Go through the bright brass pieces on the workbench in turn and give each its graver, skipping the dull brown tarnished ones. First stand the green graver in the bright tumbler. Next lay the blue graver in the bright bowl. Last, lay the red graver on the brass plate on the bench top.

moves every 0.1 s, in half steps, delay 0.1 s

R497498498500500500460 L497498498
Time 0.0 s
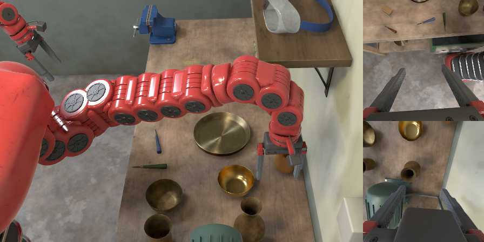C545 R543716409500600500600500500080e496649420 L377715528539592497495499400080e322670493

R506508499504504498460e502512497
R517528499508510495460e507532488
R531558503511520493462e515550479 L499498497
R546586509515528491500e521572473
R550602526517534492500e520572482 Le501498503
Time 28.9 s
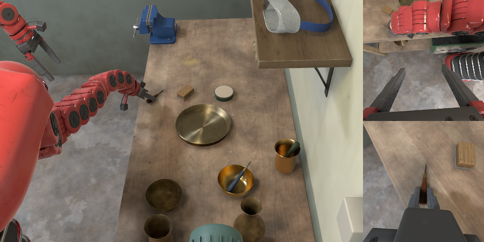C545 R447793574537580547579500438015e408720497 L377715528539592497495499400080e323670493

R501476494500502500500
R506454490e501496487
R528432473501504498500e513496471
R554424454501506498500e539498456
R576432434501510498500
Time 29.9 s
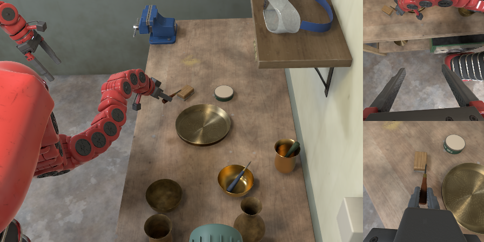C545 R468778554542579544573500431015e427725476 L377715528539592497495499400080e323670493

R582510393499512502500
R578514396499512502500
R571516403500512500500
R562518411500512500500
R546516430
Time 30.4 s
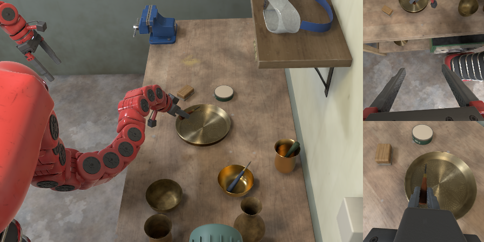C545 R485781532545580540566500425015e443727457 L377715528539592497495499400080e323670493

R530510451502506501500e518516464 L497498498
R516506470e507514481
Re500510496
hold
hold
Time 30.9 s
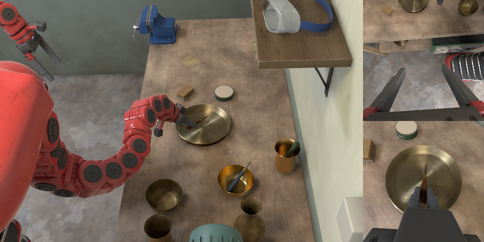C545 R490783524546580539564501423015e448730448 L377715528539592497495499400080e323670493

hold
hold
R501496498
R500496500
hold
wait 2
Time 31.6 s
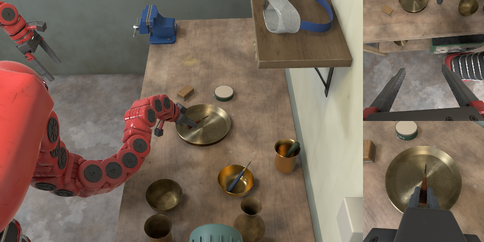C545 R490783524546580539564501423015e448730448 L377715528539592497495499400080e323670493

R507514504
R515530509498500499500
R518542513
R513540513
R508532510500500500500
R502520504
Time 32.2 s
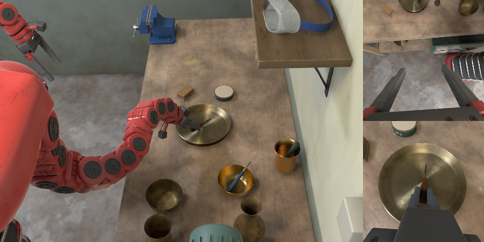C545 R493790526546580538564500423015e446733452 L377715528539592497495499400080e323670493

hold
R498500499
hold
hold
hold
R498496499500500500523
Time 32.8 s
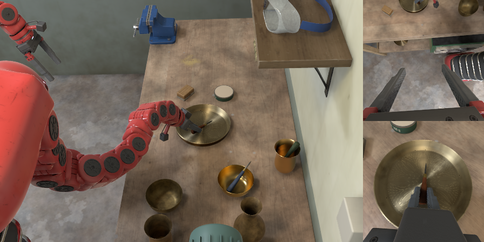C545 R494793527546580538564500423015e445734454 L377715528539592497495499400080e323670493

hold
hold
hold
hold
hold
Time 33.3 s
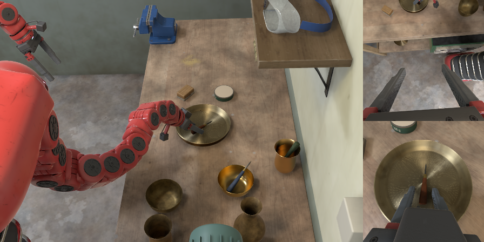C545 R494793527546580538564500423038e445734454 L377715528539592497495499400080e323670493

R498478496500500500540
R494454494500500500540
R487424487500500500540
R479408480500500500537
R471406475
R469416474e512476481
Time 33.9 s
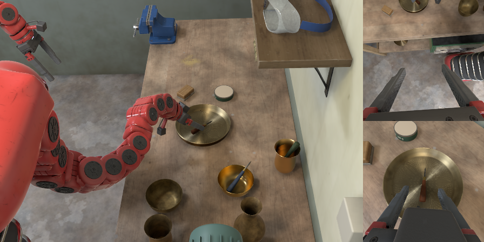C545 R492782526546580538564500423072e448729451 L377715528539592497495499400080e323670493

R474436474
R479452480
R487472487
hold
hold
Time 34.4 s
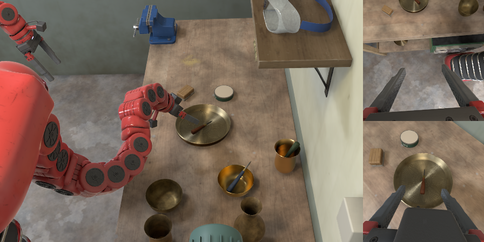C545 R486769521546580538564500423080e450725446 L377715528539592497495499400080e323670493

hold
hold
hold
hold
hold
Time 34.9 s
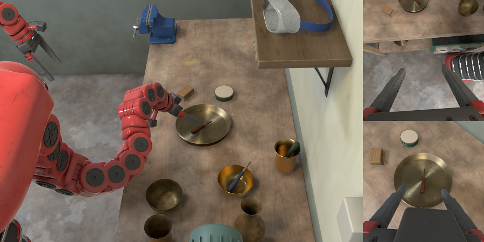C545 R486768521546580538564500423080e450725446 L377715528539592497495499400080e323670493

hold
hold
hold
hold
hold
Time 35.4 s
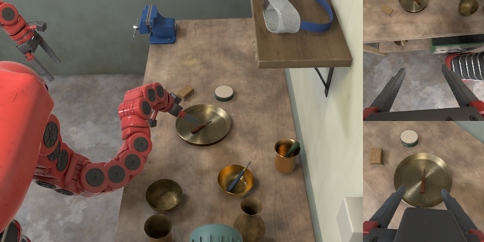C545 R486768521546580538564500423080e450725446 L377715528539592497495499400080e323670493

done
